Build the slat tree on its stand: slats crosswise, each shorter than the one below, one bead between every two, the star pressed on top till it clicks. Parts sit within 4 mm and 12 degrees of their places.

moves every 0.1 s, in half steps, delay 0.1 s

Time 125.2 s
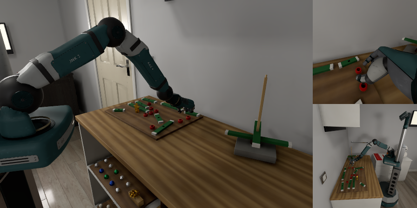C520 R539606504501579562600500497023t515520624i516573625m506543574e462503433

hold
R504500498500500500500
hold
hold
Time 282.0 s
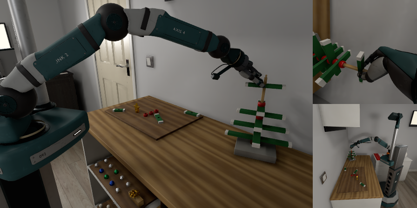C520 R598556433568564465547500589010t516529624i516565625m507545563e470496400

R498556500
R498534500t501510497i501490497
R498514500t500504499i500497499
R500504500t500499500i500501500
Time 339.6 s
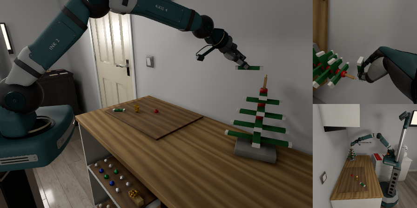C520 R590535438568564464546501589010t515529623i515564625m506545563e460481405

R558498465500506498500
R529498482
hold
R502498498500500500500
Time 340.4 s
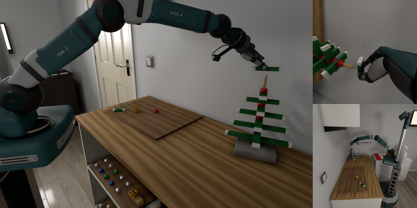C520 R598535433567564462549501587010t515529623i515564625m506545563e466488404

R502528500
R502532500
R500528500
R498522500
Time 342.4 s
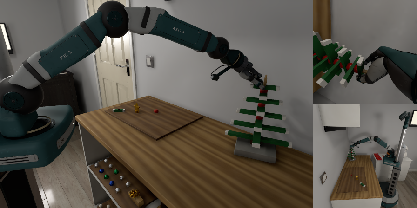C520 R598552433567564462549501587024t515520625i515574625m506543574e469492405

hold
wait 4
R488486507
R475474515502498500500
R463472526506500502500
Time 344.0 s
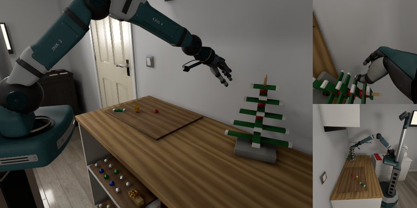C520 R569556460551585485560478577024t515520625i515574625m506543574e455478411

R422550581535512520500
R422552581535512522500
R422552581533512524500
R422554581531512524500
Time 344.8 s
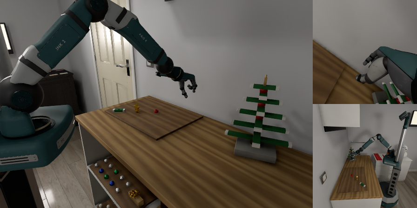C520 R535579495520595523581471551024t515520625i515574625m506543574e450481424

R422556581528512526500
R422556581526510527500
R424558578526512529500
R424558578526512529500
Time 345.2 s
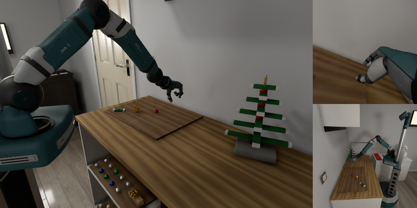C520 R519591512503591540590480538024t515520625i515574625m506543574e449487434

R422558579524512529500
R424556578522512529500
R430552574522512527500
R443542557517508521500
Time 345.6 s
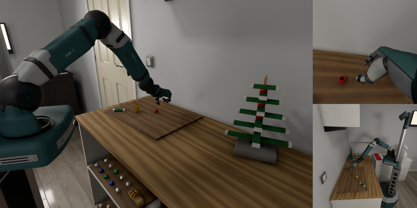C520 R503603529489583555596495528024t515520625i515574625m506543574e446496444

R460528538511506515500
R479514519
hold
hold
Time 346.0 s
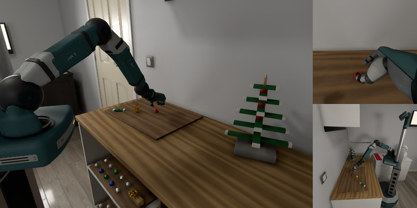C520 R497607534485579559597500525024t515520625i515574625m506543574e445499447

R498498500500500500500
R498500502
R498512508
R497524512500498500500
R495534516
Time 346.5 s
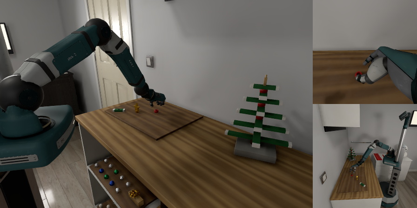C520 R497608535484579559597500526024t515520625i515574625m506543574e445502449

R497538516500498500500
R499536510
R500528502
R500516500
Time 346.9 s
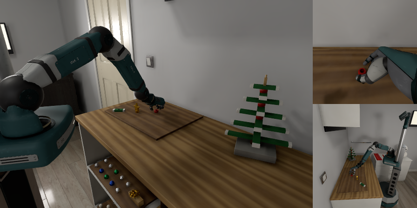C520 R496616538483579559596500527024t515520625i515574625m506543574e446508451

R500508498t500507500i500494500
Rt500513500i500488500
R500502498i500488500
Rt500504499i500496499
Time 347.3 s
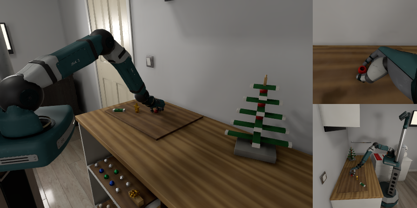C520 R496617538483579559596500527012t515527625i515567626m506543574e446509452

Rt500507498i501493498m500500498
Rt501513496i502487496m500500497
Rt501515495i502485495
R500496500t501516495i502485495m500500497
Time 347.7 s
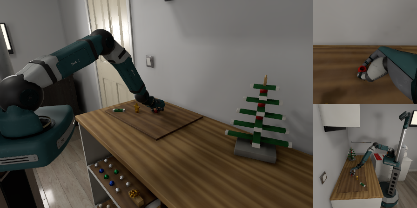C520 R496618538483579559596500527010t515529624i515565625m507544572e446509452

R500484500m500500497
R502468498m500500497
R513456485500502500500m500500497
R526450472500506500500
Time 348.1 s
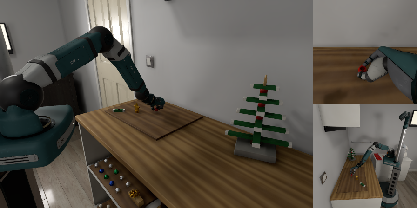C520 R497612537484579559597500526010t515529624i515565625m507544568e446504450

R541446454500510500500m500500497
R557440441500514500500
R566436430500516500500m500500497
R570434426500516500500
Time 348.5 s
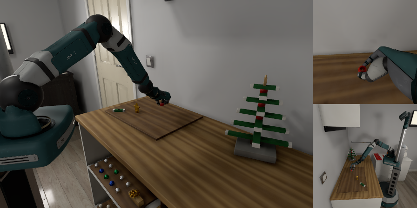C520 R509599525490579561599500517010t515529624i515565625m507544565e448494441

R572434424500516500500
R574434422498518500500m500501498
R574434422500518500500
R574436422500518500500
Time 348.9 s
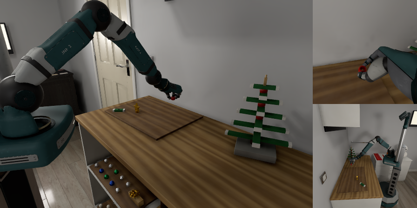C520 R524585509497579562600500504010t515529624i515565625m507545563e449485430

R574436422498518500500
R576436422498518500500
R576436420500518500500
R574438420500518500500
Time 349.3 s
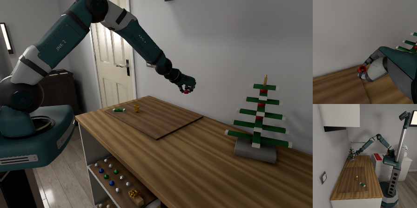C520 R540572493505579562600501491010t515529624i515565625m507545562e450479421

R576436420500516500500
R575438418498516500500
R575440418500516500500
R575442418500518500500
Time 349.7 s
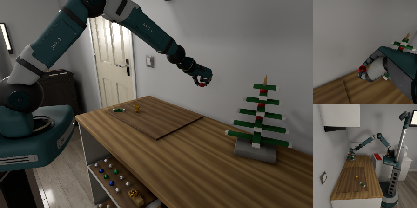C520 R556559476512579560598501479010t515529624i515565625m507545562e452476413

R577442417500516500500
R577442417500516498500
R577446415500516498500
R577448415500516500500
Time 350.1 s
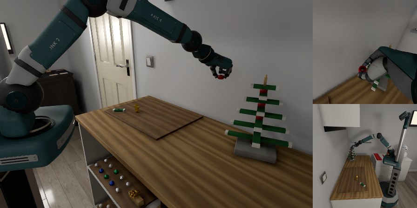C520 R572546459520579558594500467010t515529624i515565625m507545562e456478407

R579452415500516500500
R579454413500516500500
R579462413500514500500
R575470418500514498500
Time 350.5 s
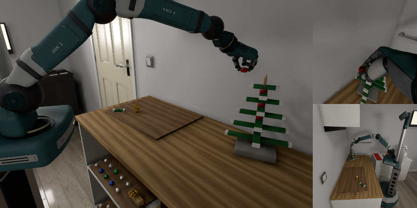C520 R590537442526579556590501457010t515529624i515565625m507545562e464484402

R560484434500510498500
R541494454500508498500
R520500473
R507500490
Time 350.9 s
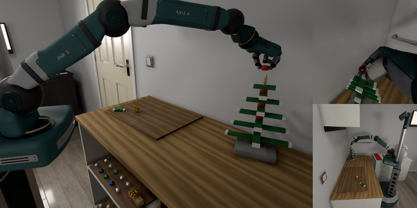C520 R599535432529579554587501452010t515529624i515565625m507545562e470492399

hold
hold
R500514500500500502500
R500528500498500502500
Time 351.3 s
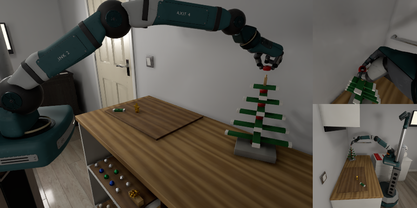C520 R599536432529579554587501451010t515529624i515565625m507545562e470492399

R502530500498500502500
R502524500
R500520500500500500500
R498520500
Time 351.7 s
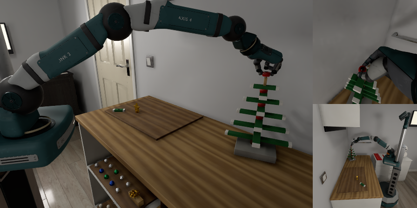C520 R600541432528580553588501452010t515529624i515565625m507545562e471493399

R500524500
R500528500
R500530500
R500524500t501511497i502488497
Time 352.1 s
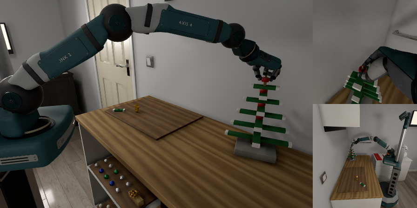C520 R600547432528580553588501452010t515530624i515565625m507545562e472494399

R500514500t500504499i500496499
Rt500499500i500501500
Rt500497500i500503500
Rt500495500i500505500
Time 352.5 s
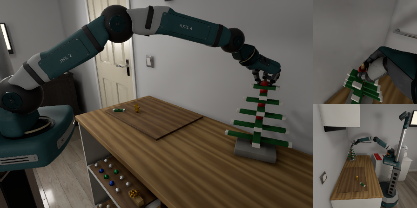C520 R600549432528580553588501452013t515528624i515567625m507545562e472495399

R500500500t500491500i500507500m500499505
Rt500493500m500499506
Ri500503500m500500506
Rm499500506
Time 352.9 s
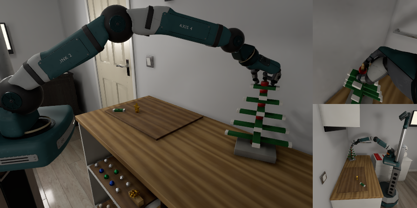C520 R600549432528580553588501452024t515520624i515574625m507544568e472495399

Rm499500506
hold
Rm500500502
Rm500500501
R498498496
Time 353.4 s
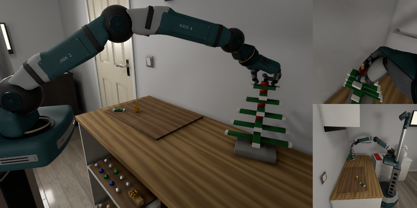C520 R600549432528580553588501452024t515520624i515574625m506543573e472495399

R491486486500502500500
R485472477
R470466474500502500500
R459468478500502500500
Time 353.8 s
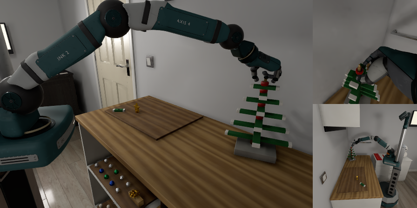C520 R596544428529580553587501450024t515520624i515574625m506543574e468489398

R457482490498500502500
R458496508496496502500
R446512533494488502500
R427524552490482501500
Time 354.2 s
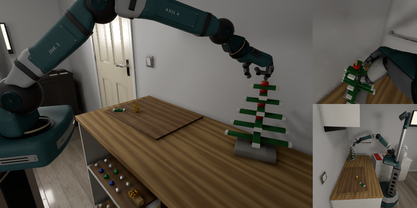C520 R586543429527581552588500453024t515520624i515574625m506543574e461480397

R412530565488476501500
R406534574486474503500
R406536578486472503500
R406538579486470501500
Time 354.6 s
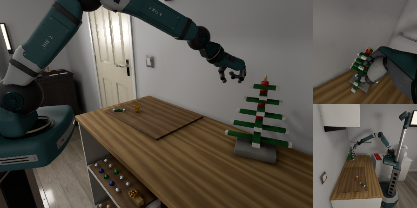C520 R566550443518586548595497470024t515520624i515574625m506543574e451472401

R407538581486470501500
R407538581486470501500
R407538581486468501500
R407538581486468499500
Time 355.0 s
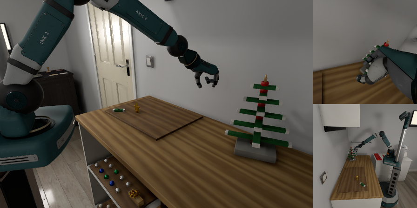C520 R546558459508591542600494493024t515520624i515574625m506543574e444468405

R407538583488468499500
R405538584488466499500
R405538584488466499500
R405538584488466499500
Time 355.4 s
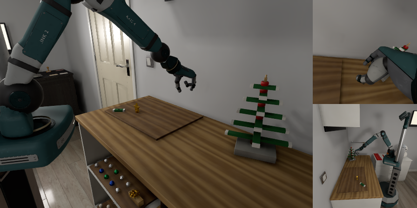C520 R526567475501594534598493518024t515520624i515574625m506543574e439467411

R405540584488464497500
R405540584488464497500
R405540584488464497500
R403540584490462495500
